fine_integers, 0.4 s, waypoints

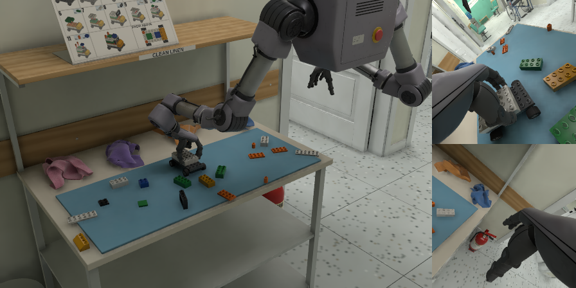R 330 -311 237, 0 0 -100, 100 0 0, 96, tips 15 -12 123, 26 105 124, 5 106 125, -16 106 122, -40 102 103. L 436 298 61, -1 0 -100, 2 100 0, 59, tips 15 -10 124, 24 -84 125, 5 -83 125, -12 -43 56, -27 -36 54. Base. Camera -948 1187 935, 72 -53 -44, -60 -80 -1
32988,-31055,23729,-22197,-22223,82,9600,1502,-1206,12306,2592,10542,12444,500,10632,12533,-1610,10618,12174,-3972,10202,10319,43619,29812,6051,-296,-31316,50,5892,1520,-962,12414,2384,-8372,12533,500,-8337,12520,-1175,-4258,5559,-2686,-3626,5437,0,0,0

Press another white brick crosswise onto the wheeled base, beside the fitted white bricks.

32988,-31041,23732,-22196,-22224,81,9600,1499,-1201,12307,2592,10539,12445,500,10631,12533,-1610,10615,12175,-3972,10200,10320,43587,29861,5981,-288,-31298,63,6296,1511,-683,12402,2396,-8645,12528,500,-8563,12488,-1159,-4220,5579,-2693,-3677,5389,2,27,0
